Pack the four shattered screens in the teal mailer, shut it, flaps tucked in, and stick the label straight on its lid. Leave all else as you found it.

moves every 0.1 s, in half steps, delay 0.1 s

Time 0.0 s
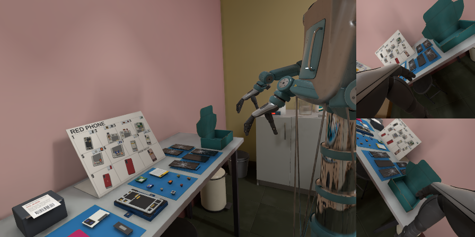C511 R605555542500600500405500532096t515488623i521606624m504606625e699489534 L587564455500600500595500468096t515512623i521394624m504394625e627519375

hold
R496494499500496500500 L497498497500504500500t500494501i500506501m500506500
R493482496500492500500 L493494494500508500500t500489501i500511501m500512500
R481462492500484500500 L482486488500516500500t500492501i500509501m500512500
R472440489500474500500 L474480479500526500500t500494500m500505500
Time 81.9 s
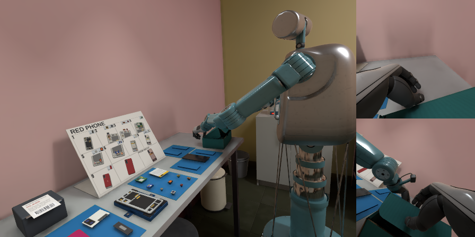C511 R567574546441581492424449540035t515522624i521572626m505572625e665547593 L531595560524579557592500461014t515467624i521439625m504439625e555542453

R498512501506500510500
R495516503506500510500t499499501 L500500500
R493520504506500510500 Lt500501500
R490522506504500509500
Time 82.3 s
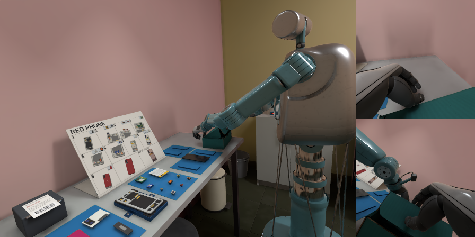C511 R567576547436577495428442538036t515521624i521572626m504572625e667549592 L531595560524579557592500461013t515467624i521439625m504439625e555542453

R488520507501500502500t499500500
R488516507499502498500
R490508506m499500500
Lt499502501
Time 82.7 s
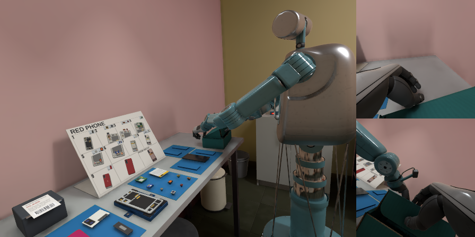C511 R565580548435576496429441538036t515521624i521572626m504572625e667550590 L531595560524579557592500461013t515467624i521439625m504439625e555542453

Rt499501500
hold
R497502503 Lt499502500
R498504501503500503500m501500500
R500508502504500507500
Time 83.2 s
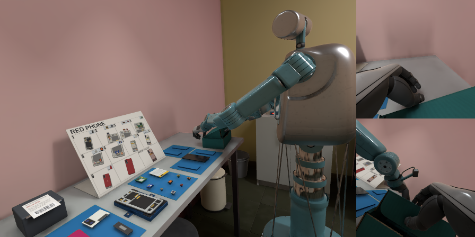C511 R565580548435576496429441538036t515521624i521572626m504572625e667550590 L531595560524579557592500461014t515467625i521439625m504439625e555542453

R502510500504498509500
R504512501505498512500t498501500
R504512501505500512500 Lt499503500
R502512499505500512500
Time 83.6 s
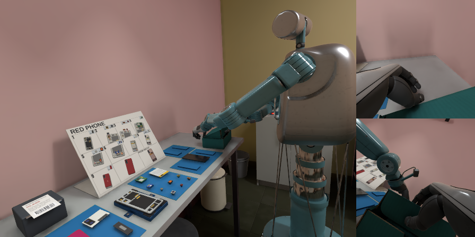C511 R565582548430571498433435535035t515522624i521572626m504572625e669552589 L531595560524579557592500461013t515467624i521439625m504439625e555542453

R502512500506500510500e504508493
R504512499506500510500e504506493
R504512499505502512500e504508491
R504512499504502509500m499499500e504510491 Lt500503501
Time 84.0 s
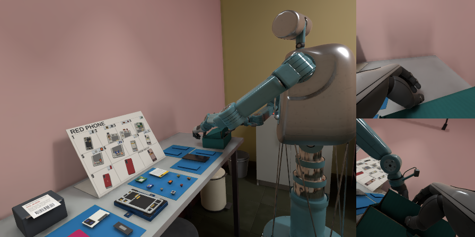C511 R566584547424565501439428533035t515523624i521572626m504573625e671554586 L531595560524579557592500461014t515468624i521439625m504439625e555542453

R502506500499500498500
R500500502493500484500
R500496502489500477500t499499500m500498500
R501494502486500472500 L500502500500500500500
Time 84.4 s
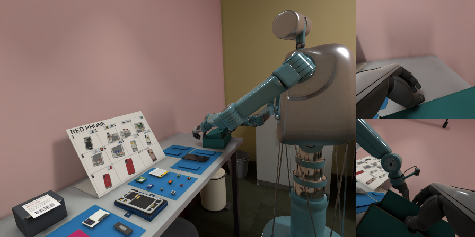C511 R567584547430571498433435535037t515521625i521572626m504573626e671553588 L531595560524579557592500461015t515469625i521439625m504439625e555542453

R501496502486500472500m500497500
R500498502488500474500m500496499 L500500500
R500504500490500479500m500495499 Lt499501500
R502508499492500484500t501502500 L500500500
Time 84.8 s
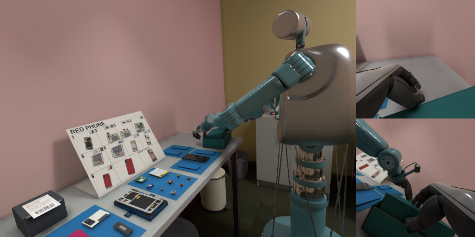C511 R567584547442581492424450540037t514521625i521572626m504574626e668550590 L531595560524579557592500461016t515469625i521439625m504439625e555542453

R502510499491500486500t501501500m500495499e488486507 Lt499500500
R502510499491500486500 Lt500499500
R502510499493500486500 Lt500498500
R502512499495500488500
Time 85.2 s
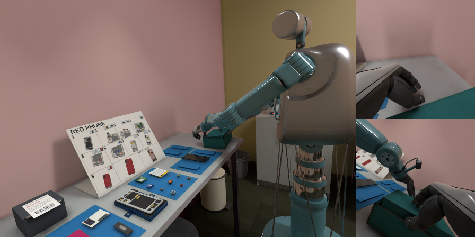C511 R568586547452587487418462543035t515521625i521572626m504572625e666547592 L531595560524579557592500461015t515469625i521439625m504439625e555542453

R500512498495500488500
R500512498495500488500
R500514500494500490500
R500516500494500490500
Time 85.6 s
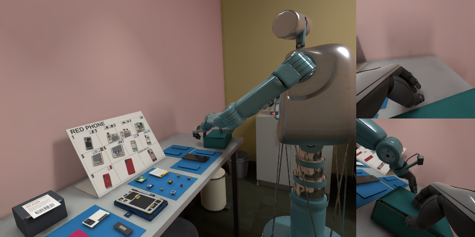C511 R569588546458589484416469544034t515523624i521572626m504571625e664547592 L531595560524579557592500461014t515468625i521439625m504439625e555542453

R500516500496500489500
R500516500496500491500t500498500m500498499
R500514500
R500510500499500498500
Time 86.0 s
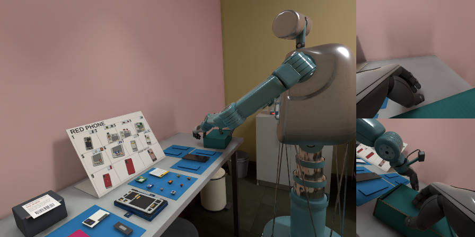C511 R569589546463591481414475545034t515522624i521572626m504571624e663546593 L531595560524579557592500461014t515468625i521439625m504439625e555542453

hold
Rm500499501
hold
R502510499t500501500m500500502
R502508500 L498498500t500502500i500498500m500498500
R503498503 L497488497t500508500i500492500m500492500
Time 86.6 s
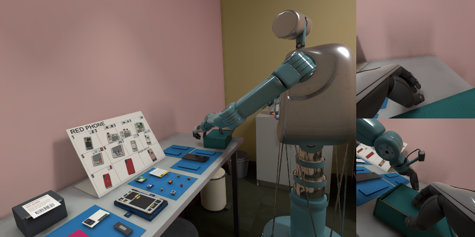C511 R569589546463591481414475545035t516521624i521572626m505571624e663546593 L531595560524579557592500461014t515468625i521439625m504439625e555542453

R504482509m499500502 L494472492
R504460528501494496500e502460533 L488448483
R504444544502484492500m500501500 L480430471499500504500
R500458551503476488500m500501499 L472438446496500509500
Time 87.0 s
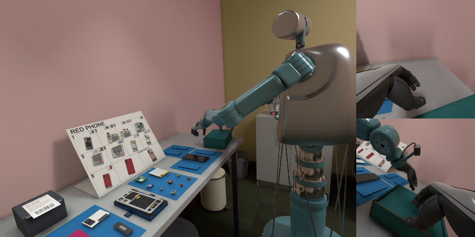C511 R570584550466592480412477542035t516522624i521572626m504571626e664542596 L529587557524579557592500461029t515475625i521431625m504431626e553539450

R493480554502470484500 L465456424494500517500
R491490555502466484500 L459474410493500521500
R491492555504466484500 L458484406492500525500e495478419
R493492554504468484500 L458490406492500525500e498478419
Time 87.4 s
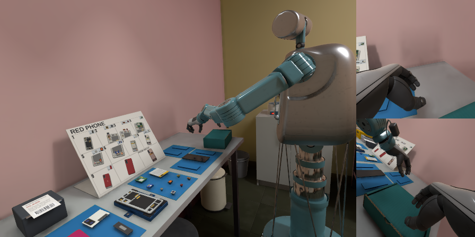C511 R570579561481595476403486521035t516522624i521572626m504572625e665527605 L520579541512584553592511461030t515475625i521431625m504431626e549534436

R493492554502468482500 L458492406492500525500e504480423
R491494555502468482500 L458492406492498525500e510480424
R489492555504468484500 L458490406492498525500
R492492553504466484500 L458490406492500525500
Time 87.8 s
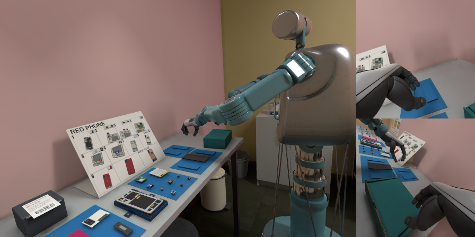C511 R569578573498597476400498498035t516522624i521572626m504572625e660513608 L510577520496587549588526461030t515476625i521431625m504431626e549529419

R494492552504466484500 L458490406492500525500
R493494548504468484500 L458492406492498525500
R494496542503470486500 L458492406492498525500
R495496532500476490500 L458492406492500525500
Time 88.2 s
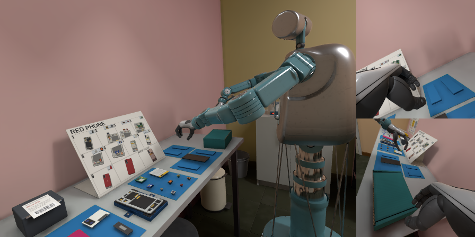C511 R568576585515597480404509475035t516522624i521572626m504572625e654511606 L501575500479587544582540460030t515476625i521431625m504431626e553525404

R497498520501486494500 L456492406492500527500e526472449
R500500510501494496500 L456492406492498527500e525474455
L458492406492498525500
R500500500 L461494411493498523500
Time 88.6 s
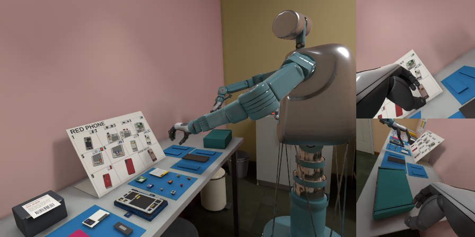C511 R568576589521596481407513466035t516522624i521572626m504572625e649512604 L489572477460583538572554457030t515476625i521431625m504431626e560518391

L464492418495500521500
R500500500 L473494438496500518500
L482498463495500511500
L492500484
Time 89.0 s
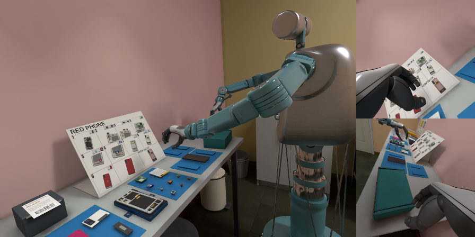C511 R568576588521596481407513466035t516522624i521572626m504572625e649512604 L483571464450579535565561455030t515476625i521431625m504431626e564517386

hold
L500500500
hold
B500501500
B501505500
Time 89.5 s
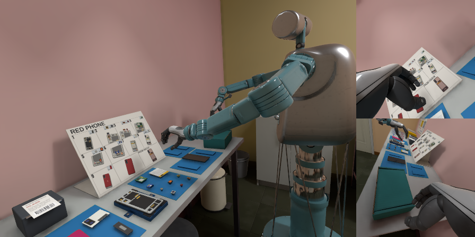C511 R568576588521596481407513466035t516522624i521572626m504572625e649512604 L482571463450579535565561455030t515476625i521431625m504431626e564516386

B502512500
B504521500
B505530501
B506538501
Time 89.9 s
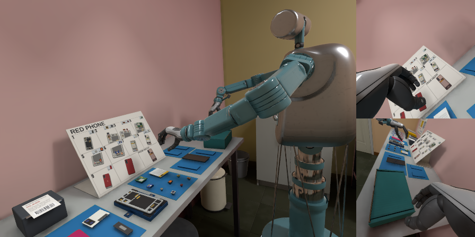C511 R563576584521596481407513466035t516522624i521572626m504572625e645512600 L478571459449579535565561455030t515476625i521431625m504431626e560516382

B507544501
B508550501
B509556501
B510561501
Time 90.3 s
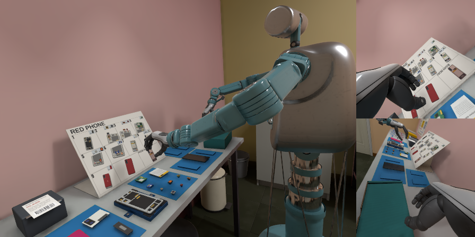C511 R548576568521596481407513466035t516522624i521572626m504572625e631512586 L463571443449579534565561455030t515476625i521431625m504431626e547516368

B511564502
B511565502
B511566501
B511567501
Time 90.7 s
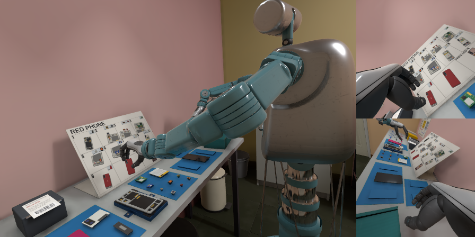C511 R527576546521596481407513465035t516522624i521572626m504572625e611512565 L443571421449579534565561456030t515476625i521431625m504431626e528516347

B510566501
B510563502
B510559502
B509555501
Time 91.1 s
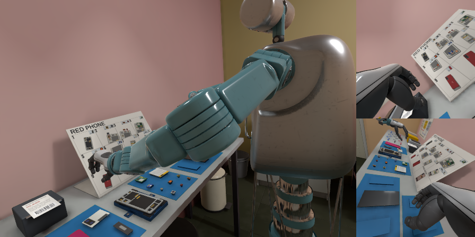C511 R507576524521596482407514465035t516522624i521572626m504572625e590512544 L423571398449579534566561456030t515476625i521431625m504431626e508516324

B508550501
B507543501
B506536501
B505529500
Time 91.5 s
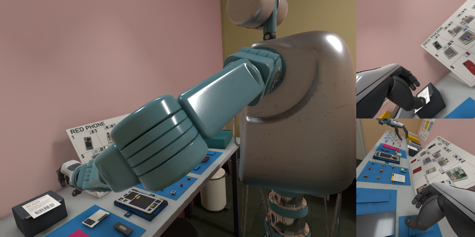C511 R492576508521596482408514464035t516522624i521572626m504572625e574512527 L408571382449579534566561456030t515476625i521431625m504431626e493516307

B503521500
B502512500
hold
hold
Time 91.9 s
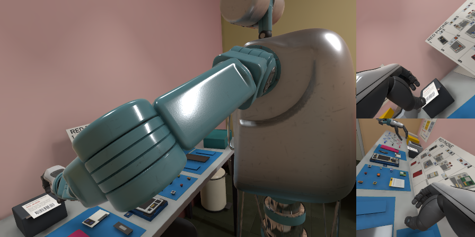C511 R486576502521596482408514464035t516522624i521572626m504572625e567512519 L403571376449579534566561456030t515476625i521431625m504431626e486516300

hold
hold
hold
hold
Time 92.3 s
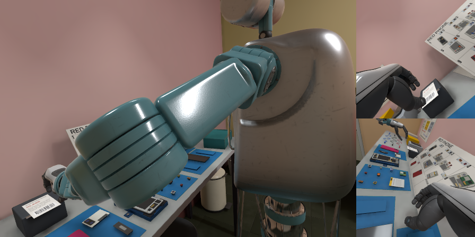C511 R486576503521596482408513464035t516522624i521572626m504572625e567512520 L403571376449579534566561456030t515476625i521431625m504431626e486516300

hold
hold
Le504510499
Le509516498
Le513522497
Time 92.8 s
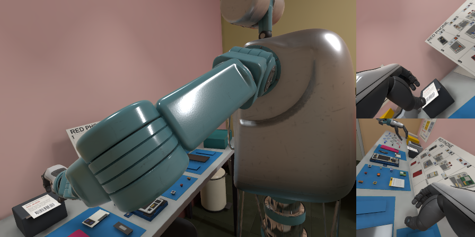C511 R486576503521596482408513464035t516522624i521572626m504572625e567512520 L403571376449579534566561456030t515476625i521431625m504431626e486517300

Le513524499
Le515526499
Le515526499
Le512524501
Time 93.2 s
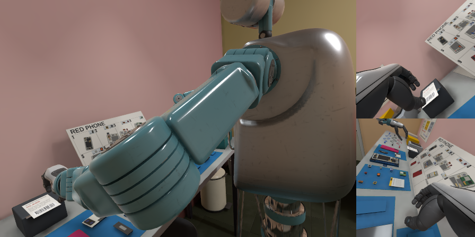C511 R486576503521596482408513464035t516522624i521572626m504572625e567512519 L403571376449579534566561456030t515476625i521431625m504431626e490523300

Le512524501
L496508501501500502500
L487522503503502505500
L472544506507504512500
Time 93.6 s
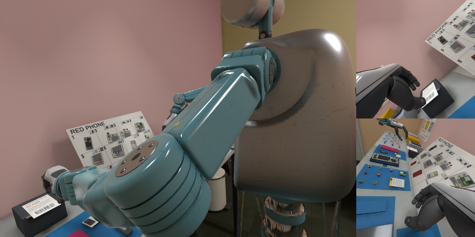C511 R486576503521596482408513464035t516522624i521572626m504572625e567512520 L402573377448578535565563456030t515476625i521431625m504431626e492530301

L459566509510506517500
L456574510511504515500
L454556520509502514500
L461534526507502512500
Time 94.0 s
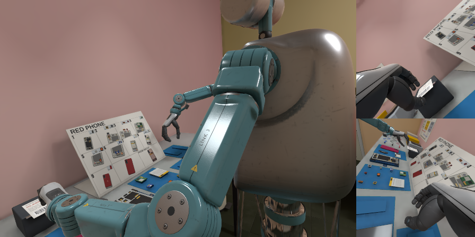C511 R486576503521596482408513464035t516522624i521572626m504572625e567512520 L392586379441569542556572459030t515476625i521431625m504431626e498556323

L470518524504500507500
L482506514
L492500506502500500500
L500500502502500500500
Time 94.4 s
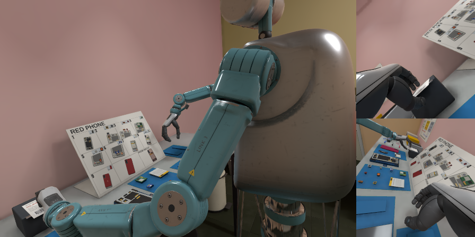C511 R486576503521596482408513464035t516522624i521572626m504572625e567512520 L388588383439566544553575461030t515476625i521431625m504431626e495558332

hold
Lt500497500i500501500m500502500
R503500497500502500500 L499500498t500493500i500505500m500506500
R506500491500506500500 L497500495
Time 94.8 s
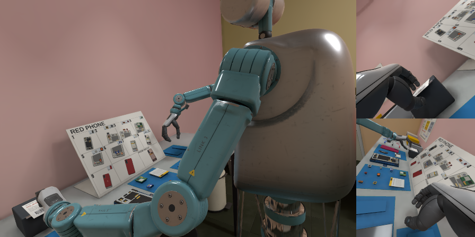C511 R486576503521596482407513465035t516522624i521572626m504572625e567512520 L388588383439566545553576461028t515474625i521431625m504432626e495558333

R514500485500512500500 L497498497t500494500i500505500m500506500
R520500476500516500500 L498498500t500495500i500505500m500506500
R520500476500514500500 Lt500495500i500505500m500506500
R515498481500510500500 L498498501t500495500i500505500m500506500
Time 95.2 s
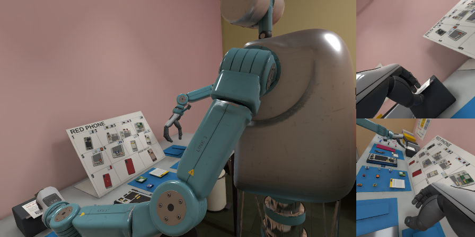C511 R489576499519596480405514473035t516522624i521572626m504572625e571510522 L388588383439565545553576461014t515467625i521437626m504439626e495558333

R507498489500506500500 L498496501t500494500i500506500m500506500
L498496501t500494500i500506500m500506500
L500494500t500494500i500506500m500506500
L500494502t500494499i500506500m500501499
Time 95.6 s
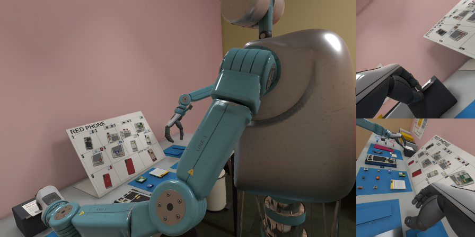C511 R491576497518596479404513477035t516522624i521572626m504572625e574509523 L387587383439565545553576461003t515462625i521444626m504445627e495558332

R500502500 L498494501t500494498i500503499m500504498
L498494501t501490496i499505497m500505497
Lt502486495i499508496m500507497
L500496500i499508496
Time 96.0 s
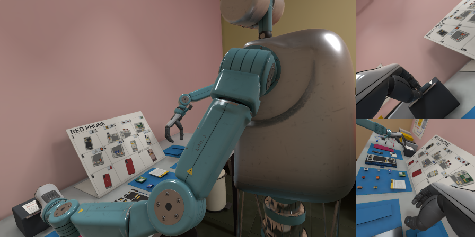C511 R491576497518596479404513477035t516522624i521572626m504572625e574510523 L387585383439566545553576461000t515458624i521446625m504446626e494557331

L500488500m501507497
L500476500i500508497
L498464500
L498456500
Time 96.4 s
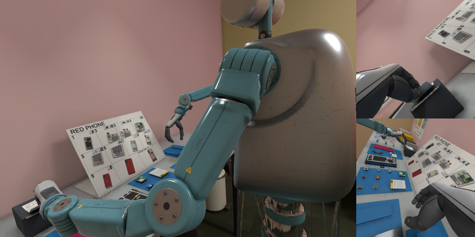C511 R491576497518596479404513477035t516522624i521572626m504572625e574510523 L387582383439566544553575461000t515457624i521446625m504447626e494556330

L505440497
L514426493
L539434509
L563454537500500500500
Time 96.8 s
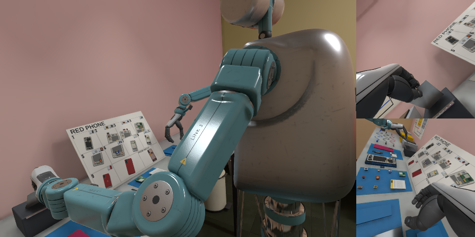C511 R491576497518596479404513477035t516522624i521572626m504572625e574510523 L390567383439566544553575461000t516457624i522446625m504447626e492546314

L578476562
L582490573
L582498579
L580500578500498500500
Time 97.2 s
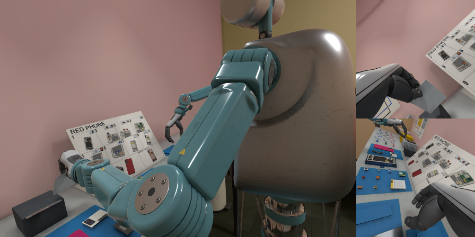C511 R491576497518596479404513477035t516522624i521572626m504572625e574510523 L405564395439566544553575461000t516457624i522446625m504447626e493542309

L580500578
L580500580
L580500580501500502500
L580500578e513544548
